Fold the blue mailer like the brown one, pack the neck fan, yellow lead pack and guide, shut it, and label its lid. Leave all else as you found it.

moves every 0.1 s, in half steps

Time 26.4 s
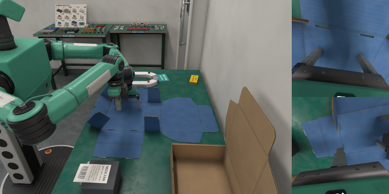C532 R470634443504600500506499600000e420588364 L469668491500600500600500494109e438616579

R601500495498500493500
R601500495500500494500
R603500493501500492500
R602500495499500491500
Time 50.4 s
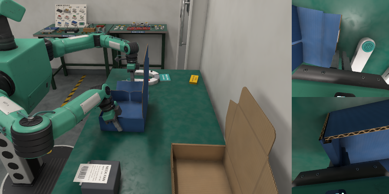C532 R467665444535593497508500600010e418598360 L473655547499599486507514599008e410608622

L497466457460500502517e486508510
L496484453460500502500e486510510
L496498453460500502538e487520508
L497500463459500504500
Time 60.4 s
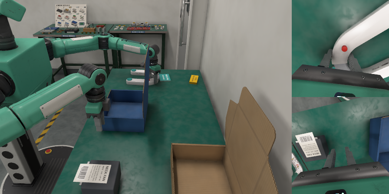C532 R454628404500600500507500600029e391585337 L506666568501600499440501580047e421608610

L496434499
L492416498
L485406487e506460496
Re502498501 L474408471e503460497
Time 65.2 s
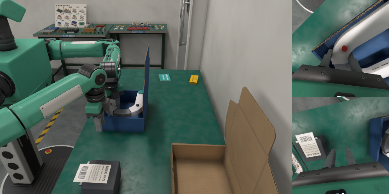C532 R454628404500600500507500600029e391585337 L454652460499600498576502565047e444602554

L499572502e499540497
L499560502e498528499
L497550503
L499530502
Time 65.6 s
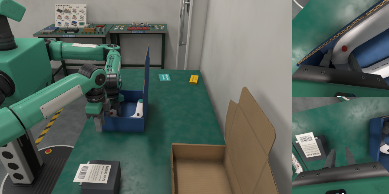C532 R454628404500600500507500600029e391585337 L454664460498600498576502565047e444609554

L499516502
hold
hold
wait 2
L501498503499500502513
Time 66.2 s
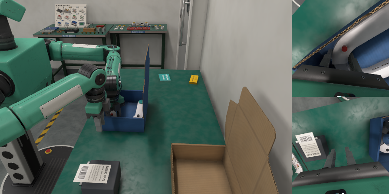C532 R454628404500600500507500600029e391585337 L455666460499600499576501565047e444610554

hold
L499500502
hold
L497494501
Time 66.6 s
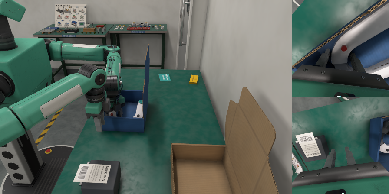C532 R454628404500600500507500600029e391585337 L455666460498600499576502565060e443610554

L497474501
L497450501
L497426501
L497410503
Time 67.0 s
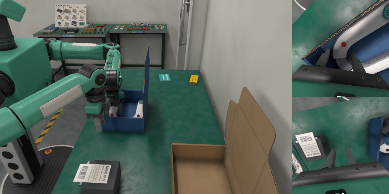C532 R454628404500600500507500600029e391585337 L455657460498600498576502565060e444606554

L491406514
L482416530e498456527
L468440553e494468551
L458462573500500500500e490484570
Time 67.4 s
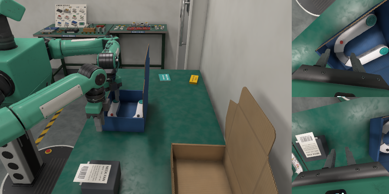C532 R454628404500600500507500600029e391585337 L451640466499600499576502565060e443597560

L454480584e486494577
L452490583
L454496578
L461498567
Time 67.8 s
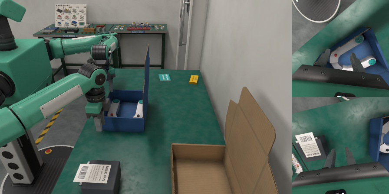C532 R454628404500600500507500600029e391585337 L442637483499600498576502565060e440596576

L470500553
L478500537
L487500521
hold
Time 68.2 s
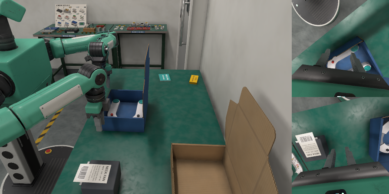C532 R454628404500600500507500600029e391585337 L437637492499600498576502565060e437597584

hold
hold
hold
hold
B506505491
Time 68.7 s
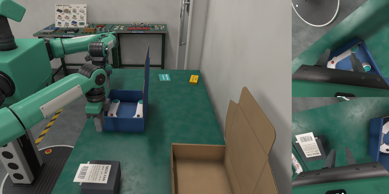C532 R454628404500600500507500600029e391585337 L437637492499600499576502565060e437597584

B516512475
B526520457
B534526445
B539530437
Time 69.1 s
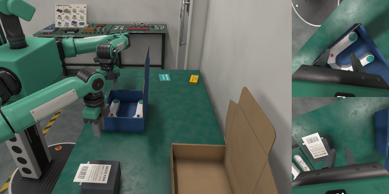C532 R455628395500600500521500598029e384585338 L450637485498600499584502554060e458597578

B540530435
B537528439
B531523450
B522517464
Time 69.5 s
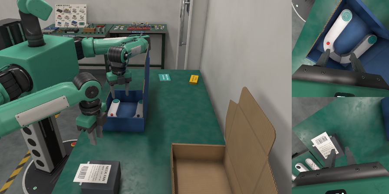C532 R454628385500600500537500593029e373585340 L464637474498600499592502539060e489597564

B511508482
hold
hold
hold
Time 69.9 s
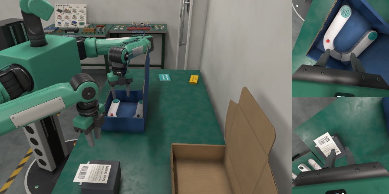C532 R452628384500600500538500592029e371585341 L464637472498600499593502537060e494597560

hold
hold
hold
hold
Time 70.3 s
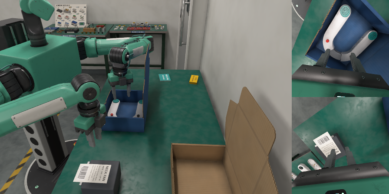C532 R453628384500600500538500592029e372585341 L465637472498600499593502537060e494597560

L501498530500504500500
L504500560500506500503
L507500588500508500500
L509500604500510500500
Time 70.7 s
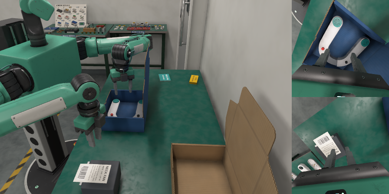C532 R453628384500600500538500592029e372585341 L466637483498600499594502533063e493598572

L509500608500512500500
L507500607500512500500
L507500607500512500500
L509500608501512498503e445502612
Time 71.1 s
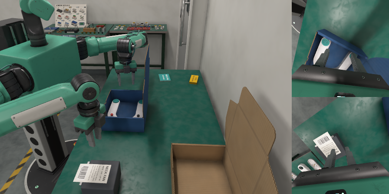C532 R453628384500600500538500592029e372585341 L468637506498600499597502525063e485601597

L514500607503512499500e438502613
L519500605502510501500e430504606
L533500601500510500500e424504598
L545500594500512500500e427502584
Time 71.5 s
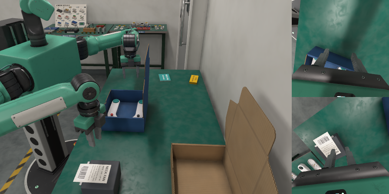C532 R453628384500600500538500592029e372585341 L474638531499600499599502515066e469601621

L562500583503512499500
L576502571503512499504
L589502556501512498500
L595500545501510498500
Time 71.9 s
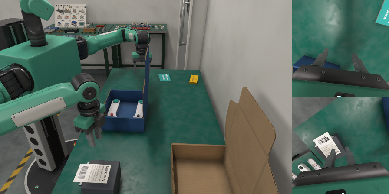C532 R453628384500600500538500592029e372585341 L492638545499600499600501507070e459602631

L597500540501510498500
L599500538501512498500
L600500536501512498500
L600500534501512498504
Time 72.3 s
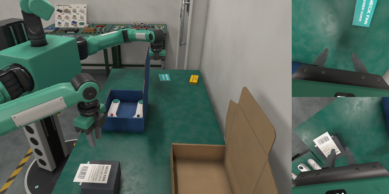C532 R453628384500600500538500592029e372585341 L513639554499600499600501498070e460603630

L598500534501512498500e529496474
L598500534501512498500
L598500534501512498500
L600500534501510498503
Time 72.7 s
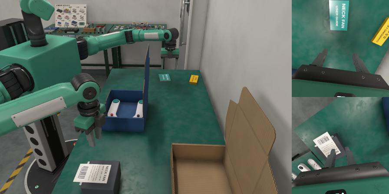C532 R453628384500600500538500592029e372585341 L534639562498600499599502489077e466602624

L601500533501510498500
L601500533501512496500
L599500532501512496500
L599502532501512498500
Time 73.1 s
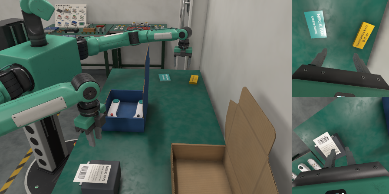C532 R453628384500600500538500592029e372585341 L556640570499600499598501481077e474602615

L599510532501512498500e551490426
L594520528501512496500e552490418
L579536523501510496500e542502421
L558550517501510496500e537512430
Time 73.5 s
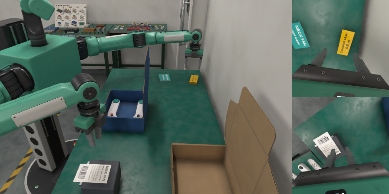C532 R453628384500600500538500592029e372585341 L575647577499600499596501473077e483601600

L531550508e522516457
L511542499501504498500
L501522496501504498500
hold
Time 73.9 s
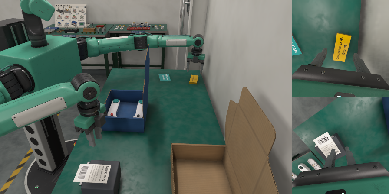C532 R453628384500600500538500592029e372586341 L578654578500600499595500470077e486604595

hold
L497498497
L497502497
L497516495
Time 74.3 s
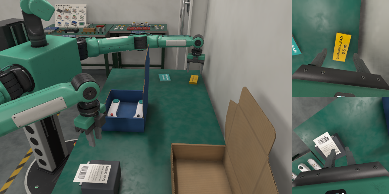C532 R453628384500600500538500592029e372586341 L578655577500600500595500469077e485604595

L499532491
L499546491
L497548495500500500493
L498542499
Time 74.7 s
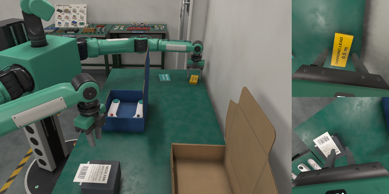C532 R453628384500600500538500592029e372586341 L578665576500600500595500469070e486609594

L498528499
L496514499
hold
L497498501
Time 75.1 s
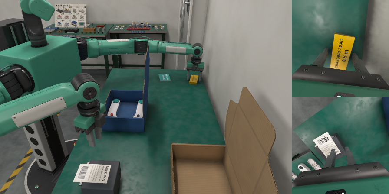C532 R453628384500600500538500592029e372586341 L578668576500600500595500469070e486611594

L497498501500500500476
hold
hold
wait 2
L498496499500500500496
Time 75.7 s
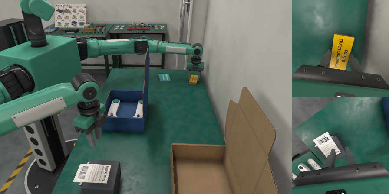C532 R453628384500600500538500592029e372586341 L578668576500600500595500469049e486611594

hold
hold
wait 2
L496498499
L495498496
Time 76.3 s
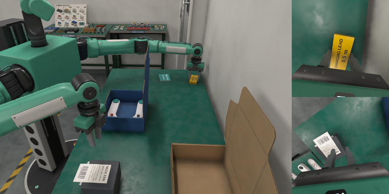C532 R453628384500600500538500592029e372586341 L578668576500600500595500469049e486611593

hold
L496496499
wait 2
L496478499
L496456499
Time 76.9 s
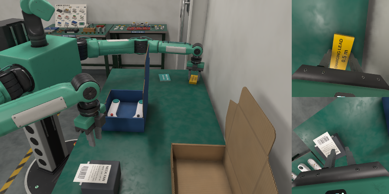C532 R453628384500600500538500592029e372586341 L578667575500600500595500469049e486610594

L496432499501498498500
L492416498e504460499
L475406494500496500500
L453408489
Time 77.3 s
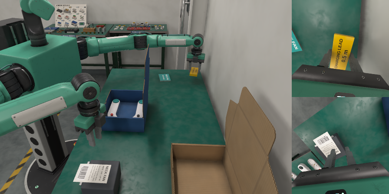C532 R453628384500600500538500592029e372585341 L576650575500600500596500471049e484603597

L428428483499496502500
L409448475499496502500
L398472471499496502500
L393486472499496502500e456502564
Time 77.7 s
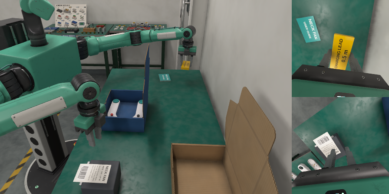C532 R453628384500600500538500592029e372585341 L561639571501600500596499473049e476601612

L392492471499496502500
L390494469497496501500
L390496469499496502500
L392496469499496502500
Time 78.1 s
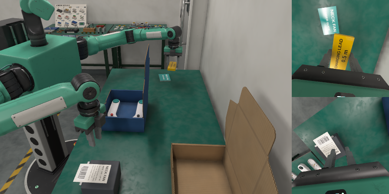C532 R453628384500600500538500592029e372585341 L535637564501600500597499477049e466602624

L392496469499496502500
L392496469499496502500
L390494469499496502500
L390494469499496502500
